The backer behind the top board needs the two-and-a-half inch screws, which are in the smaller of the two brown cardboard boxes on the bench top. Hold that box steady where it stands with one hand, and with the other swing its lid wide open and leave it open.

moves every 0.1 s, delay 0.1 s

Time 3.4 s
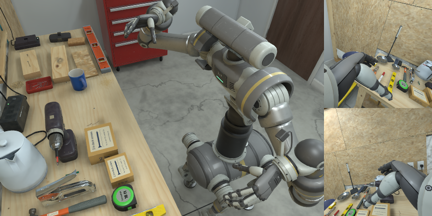C544 R481605448491548412408463489081t513490603i518589604m503590605r489590602l476588586e481653535 L544642329423554534541501591081t513510603i518411604m503411605r489410602l476412586e619692347

hold
R497505495500499501500t500503501i500497501m500496500r500496500l500497501 L496503502499501500500t500497501i500503501m500504500r500504500l500503501
R492512487501499503500t500507501i500493501m500493500r500493500l500495503 L489507505498504500500t500493501i500507501m500507500r500507500l500505503
R485522478502498506500t500510501i500490501m500490500r500490500l500493504 L479513508497506499500t500490501i500510501m500510500r500510500l500507504
R480529470503497508500t500511500i500489500m500489500r500490500l500494503 L472517511497508499500t500489500i500511500m500511500r500511500l500506503
R479534466503496509500t500511500i500490500m500489500r500489500l501494503 L469519514496509499500t500489500i500510500m500511500r500511500l500506503
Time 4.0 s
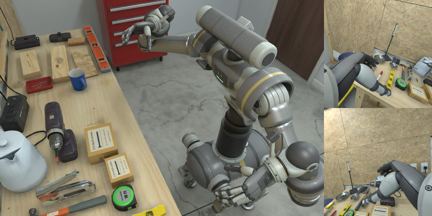C544 R477611441490549413411457486070t513498605i518580606m503581605r490581602l476582589e481657533 L538646332425555537546504589070t513502605i518420606m503419605r489419602l476418589e619693347

R480535465503496510500t500511500i500490500m500489500r500489500l501493502 L469520514496510499500t500496500i500501500m500501500r500506500l500506502
R481536466503496510500t500505500i500498500m500499500r500494500l500492502 L469520514495510498500t501483500i500509500m500505500r500505500l500507502
R482537466503496510500t501517499i500492500m500496500r500495500l500492501 L469519513495510499500t500497500i500502500m500502500r500502500l500499500
R485537468502496510500t500502500i500499500r500499500l499501499 L470518513496509499500i500503500m500505500r500502500l501500500
R488534471502497509500t500501500i500496500m500495500r500497500l499502499 L472517512497508499500m500502500l500502500
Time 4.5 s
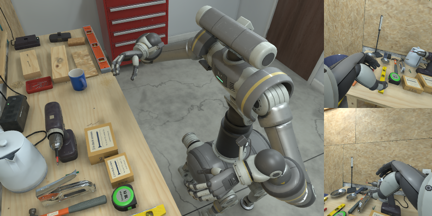C544 R466631423488552415421443477043t513514604i518568606m503571605r490569602l478568593e482672526 L522656339434560545562509578047t513488605i518430606m503428605r490428602l477424591e616694347

R492528477502498507500l499501498 L478514510497507499500l500502500
R495522483502498506500i500499500m500498500l499501499 L484510507497505500500l500502500
R498513490l500500499 L490506504498503500500
R499505496 L496503502
R500501499500500500500
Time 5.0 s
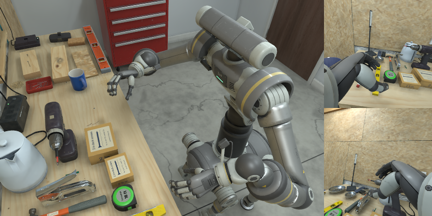C544 R463642414485553417429436472042t513512605i518567606m503567605r490567602l477569592e485681521 L513662344440564548569512571050t513492605i518429606m503429605r490429602l477427591e613693345

Rl500500499
R500500501 Li500501500m500498500r500498500
Li500512500m500485500r500489500l500493498
Li502508501r500485499l499488496
Li501515498m500485499r499485498l497488495
Li501514497m500485497r498486496l496493496
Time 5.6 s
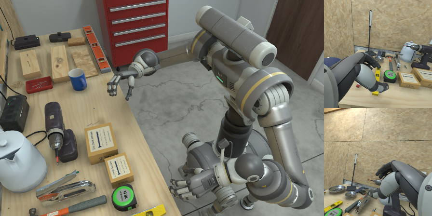C544 R463642414485553417429436472042t513512605i518567606m503567605r490567602l477569591e485681521 L513662344440563548569512571052t513492605i518437606m503418606r490419602l477420590e613693345

Li500514496m500485496r498486495l497496498
Li499513495m500486496r498486494l498496498
Li498513494m500490497r499486493l499496497
Li498512493m500493498r499487492l499496497
Li499512492m500494498r499489493l499496497
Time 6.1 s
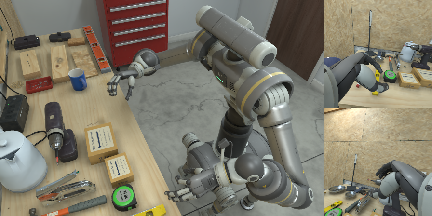C544 R463642414485553417428436472042t513512605i518567606m503567605r490567602l477569591e485681521 L513662344440563548569512571052t513492605i518458600m503397601r487397595l473412586e613693345

Li499511492m500495499r499492495
Li499508493m500495499r499495497
Li499505494m500496498r499496497l498496497
Lm500497499r500496497
R500505496501499502500 L496502502500501500500i500501496r500496497l498496497
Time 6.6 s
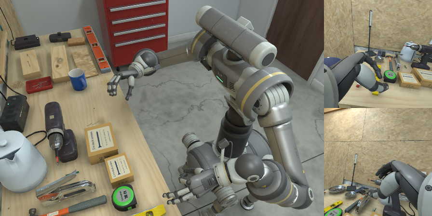C544 R463642414485553417428436472042t513512605i518567606m503567605r490567602l477569591e485681521 L513662344440563548569512571049t513492605i516473588m503388599r486384587l473411585e613693345

R499513491501498504500 L489506504499503499500i500501496r500497498l499496497
R499523484502498505500 L481511507497506499500i500501496r500497497l499496497
R500531480502497507500 L475516510496507499500i500501496l499496497
R503535478503496509500e512523488 L472518512496508499500i500501496l499496497
R505537479503496510500e522537480 L471518513496509499500i500501496l499496497
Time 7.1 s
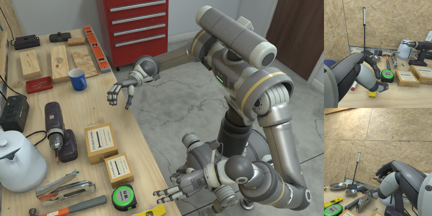C544 R463651408484554417435431468042t513512605i518567606m503567605r490567602l477569591e487686519 L506667347444566550575513565049t513492605i516475582m503386598r485379582l472407582e609692344

R508537479503497510500e532547473 L471517513496509499500i500500496l499496496
R511538481503497509500e538546474 L472518513496509499500i500500496l499496496
R513536483502496509500e538538478 L472518513496509499500i500500496l499496496
R515536484502496509500e536531483 L471518513496508499500i500500496
R517537485503497509500e534525487 L471518513496508499500i500500496l498497496
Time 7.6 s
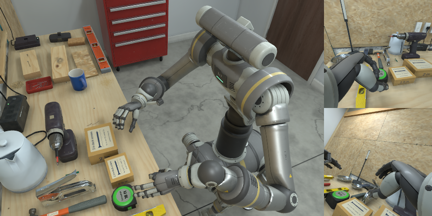C544 R468671397480555419450423460042t513512605i518567606m503567605r490567602l477569591e503707507 L491677354455571554585516551049t513492605i516475575m503386598r485378582l470402578e597693342

R519537486503497509500e532521491 L471517513496509499500i500499496l498497496
R519535487503497508500e527516494 L473516512496509499500i500499496l498497496
R517531488503497508500e522512496 L475515511497507499500i500499496
R514525491502497507500e517508498 L480513509497506499500i500499496l499497496
R511519493501498505500e512505499 L485510507498505500500i500499496l499497496
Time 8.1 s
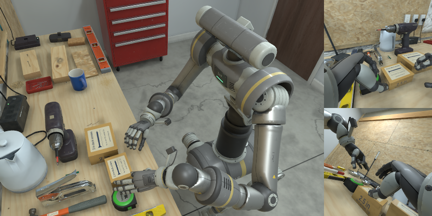C544 R477690390476556421465419453042t513512605i518567606m503567605r490567602l477569591e518717503 L476686361464576555592517536049t513492605i516474569m503386598r485378582l469400576e583695345

R507512496e507503500 L491506504499503500500i500499496
Re503501500 Li500498497l499497496
Li500498497l499497496
Li500498497l499497496
L500500500i500499497
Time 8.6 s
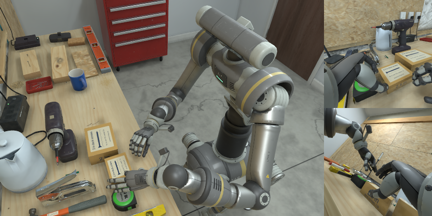C544 R480695388474556421470418452042t513512605i518567606m503567605r490567602l477569591e522719502 L472689363468577555594517531050t513492605i516472563m503386598r485378582l469398574e578695346

R499501498 L499503501i501499497
R497502495 L497509504i501499498
R496503491 L495516506i500498498l499498497
R495505489 L494522508499500500500i500498498
R494506487 L494524508i500498498
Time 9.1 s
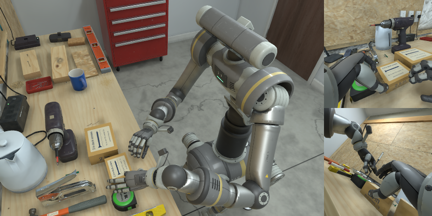C544 R479696386475556421469418452042t513512605i518567606m503567605r490567602l477569591e521718501 L471692364467577555593517531052t513492605i517470559m503386598r485378582l468397573e578697347

R493505487 L495522507i500498498
R494505486 L496518506500499500500i500498498
R494505487 L498515504i500498498l499498497
R494504488 L499510501i501498498
R495505488500499500500 L498507499i501498498l498498497
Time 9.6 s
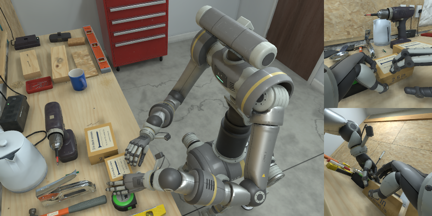C544 R476699379475556421470418452042t513512605i518567606m503567605r490567602l477569591e519717495 L468703367467577554593518532053t513492605i517467555m503386598r485378582l469396572e578701351

R495505490 L496506499l496498497
R495503493 L495504499l493499498
R497502496 L496503499l492499498
Ll492500497
L499502499l492500498
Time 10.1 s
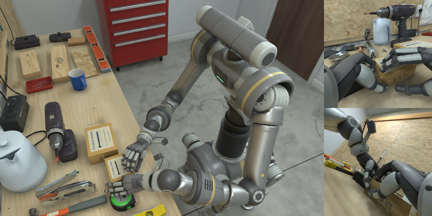C544 R473701374475556421470418452042t513512605i518567606m503567605r490567602l477569591e517716491 L467704367466578553593519531054t513492605i518465554m503386598r485378582l468393566e577701352

hold
hold
Lm500504502l497503503
Lm500508504l500504507
Lm500508504l502505508
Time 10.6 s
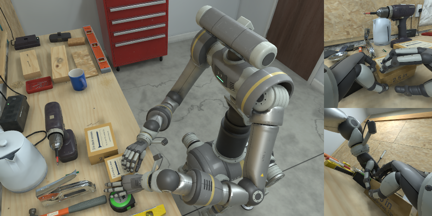C544 R473701374475556421470418452042t513512605i518567606m503567605r490567602l477569591e517716491 L466704367466578553593519531054t513493605i518465554m503387599r485378582l464391563e577701352

Lm500507503l503505508
Lm500505502l503505508
Lm500504501l503506508
Lm500504501
Ll498503504
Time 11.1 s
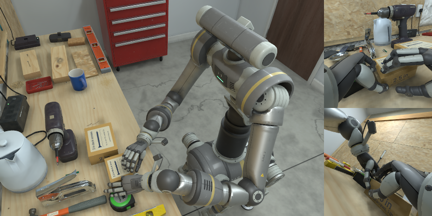C544 R473701374475556421470418452042t513512605i518567606m503567605r490567602l477569591e517716491 L466704367466578553593519532050t513493605i518465554m503397603r485378582l469394568e577701352

Lm501504500l493499498
Ll492499498
Ll492499498
Lm501503502l492500497
R499500499
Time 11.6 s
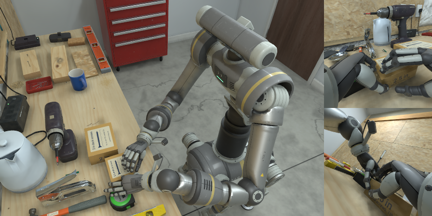C544 R473701374475556421470418452042t513512605i518567606m503567605r490567602l477569591e517716491 L466704367466578553593519531050t513494605i518465554m504399602r485378582l467393567e577701352

R495500496 L500503499501500499500
R490500492 L501504499501500500500
R492498493 L501504499500500501500
R496496497 L501504498
R498494499
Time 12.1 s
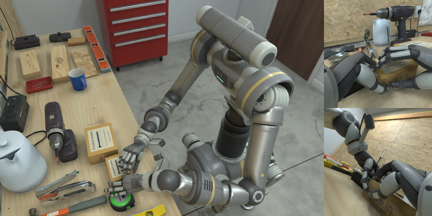C544 R471700372475556421470418452043t513511605i518567606m503567605r490567602l477569591e514715489 L466704367465578553593521531050t514494605i518465554m504399603r485378582l465393566e578701352

R498494500t499501500 L500503499
R498493500 L500503499
R498491500t498503500
R498488500
R497487500
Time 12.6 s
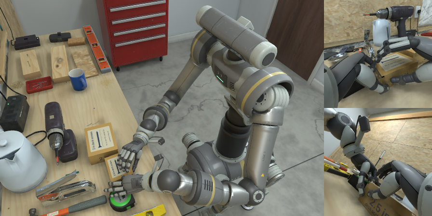C544 R470697372475556421470418452045t514510605i518567606m503567605r490567602l477569591e513714489 L466704367465578552593521530050t514494605i518465554m504399603r485378582l465392566e578702352

R495484500t498504500
R492480498t498505499e486491497 Lm499501500l503501503
R488474495t498506499e480486494 Ll504502503
R484471493t499504500 Lm499503501l504502503
R479472491t500499500
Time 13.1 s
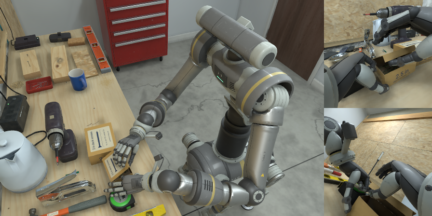C544 R467687372475556421470418452041t512513604i518567606m503567605r490567602l477569591e507710487 L466704367465578552593521531050t513494605i518465554m503398603r485378582l468393566e578702352

R475476490t501498500e470473492 Lm500505502l497500500
R471482488e470470493 Ll493499498
R468488487
R467495486
R467502486
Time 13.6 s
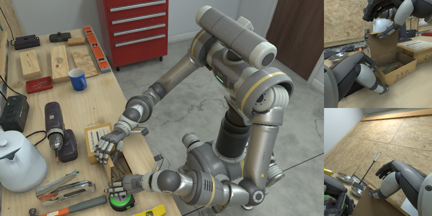C544 R453675366475556421470418452042t513512604i518567606m503567605r490567602l477569591e493696482 L466704367465578552593521531050t513494605i518465554m503400603r485378582l467392565e578702352

R467510486 Lm500497499l500504506
R470515487 Ll500506508
R478514491 Ll499506508
R487510495 Ll498507508
R495506498 Ll497507508
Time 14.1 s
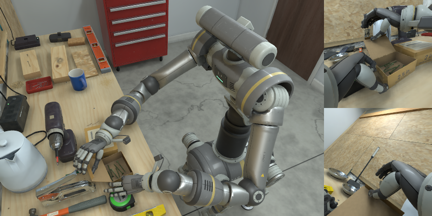C544 R437680359475556421470418452042t513512604i518567606m503567605r490567602l477569591e485682477 L466704367465578552593521531048t513492605i518465554m503399603r485378582l468393568e578702352

Ll496508508
Ll496508508
R500502500 Ll496508508
Rr500497500
Rr500496500 Lm501501500
Lt495512499m501493497l498507507
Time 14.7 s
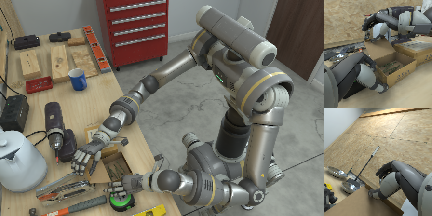C544 R436681359475555421470418452042t513512604i518567606m503567605r489570602l477569591e484681476 L466704367464578552593522530048t513492605i518465554m503399603r485378582l467395570e578701352

Rr500495499 Lm500489495
Lm500489494
Rr500494499 Lt498505500m500492496l499507507
Lm500496498l499506506
Rr501494500 Lt499503500l499505506
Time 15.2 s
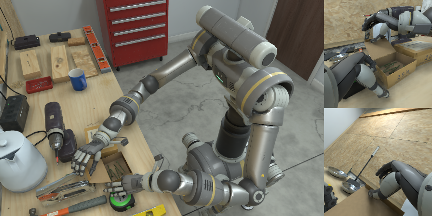C544 R436681359475555421470418452042t513512604i518567606m503567605r489569602l477569591e484681476 L466704367464578552593522530067t508505604i518465554m503386597r485378582l468396570e578702352

Rr501493500 Lt499504499l499504505
Ll498504505
Ll499507507
Rr501493499 Ll498506506
Rr501492499 L500504501502500499500l497505505
Ll497507507
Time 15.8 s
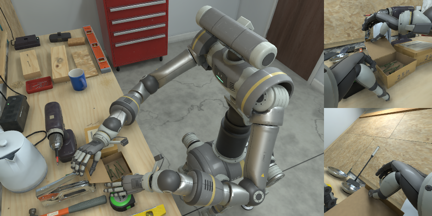C544 R436681359475555421470418452042t513512604i518567606m503567605r490569602l477569591e484681476 L466704367464578552593522531072t507509603i518465554m503385597r485378582l468395570e578702352

hold
R501501500t500498500i500502500m500502500r500494499l500501500 L501503500l497508508
R507496502t500495500i500505500m500505500r500498500l500505500 L502499499
R513491505t500491500i500508500m500508500r500503500l500506500 L504495497
R517487507t500489500i500510500m500510500r501505500l500507499 L508489492502500497500
R519485509t500489500i500511500m500511500r500513500l500507498 L510485488l498504504
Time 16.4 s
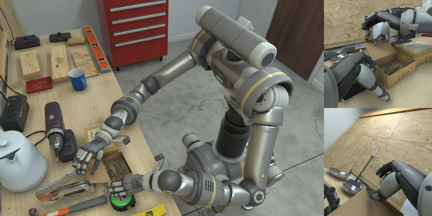C544 R438679360475556421470418452051t513508604i518571606m503571605r490567602l477574591e485684477 L467703366464578552593522530072t507509603i518465554m503385597r485378582l467399574e578701351

R523485517t500489500i500509500m500511500r500516500l500508497 L510482487l500498498
R526484526t500489499i500508499m500511500r500516500l500510495 L510481488m500499500l502495495
R526485532i500507499m500508500r500510500 L511481489501500499500l502495495
R525488534r500505500 L511482491
R524492536i500503499 L512482492
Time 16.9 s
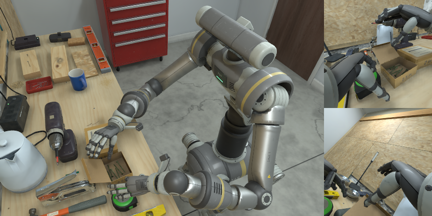C544 R451671371475556421470418452081t513491604i518586605m503588606r490588602l477585587e490694486 L472693360466577553593519531073t507509603i518465554m503384597r485378582l467398573e581696346

R523494537 L512482492500500499500
R520496535 L512483493
R517497532 L511485494501500499500
R512498525 L508489495
R509499517 L505492496
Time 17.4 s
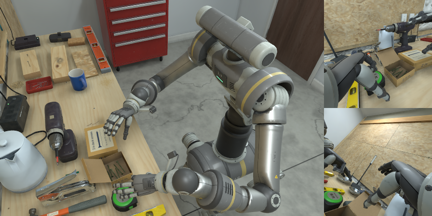C544 R462667389475556421470418452081t513490603i518589604m503590606r490590602l477586587e494700503 L479684356467578554593518531073t507509603i518465554m503384597r485378582l467397572e585691342

R505501509 L503497498
hold
R500500500
hold
L500500500
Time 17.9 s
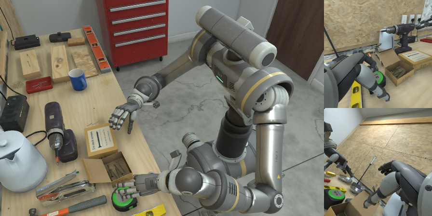C544 R465667394475556421470418452081t513490603i518589604m503590606r490590602l477586587e495700508 L480682355467577554593517531073t507509603i518465554m503384597r485378582l467397572e586690341

hold
hold
hold
hold
hold
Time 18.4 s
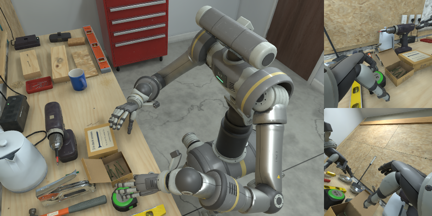C544 R465667394475556421470418452081t513490603i518589604m503590606r490590602l477586587e495700507 L480682355467577554593517531073t507509603i518465554m503384597r485378582l467397572e586690341

done
